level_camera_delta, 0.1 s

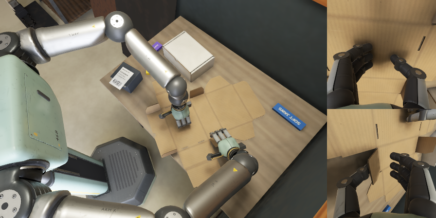R 143 915 239, -21 79 58, -27 -61 74, 37, tips 0 -28 145, 23 26 146, 0 26 146, -23 26 146. L -22 947 364, 0 100 0, -34 0 94, 37, tips 0 29 145, 23 -28 147, 0 -26 147, -23 -26 146. Base. Camera 967, -10 91 40, 99 11 0

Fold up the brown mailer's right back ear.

R494483518500500500500t500501500i500500500m500500500r500500500 L499510501500500500502t500500501i500498502m500499500r500500500 B500500500
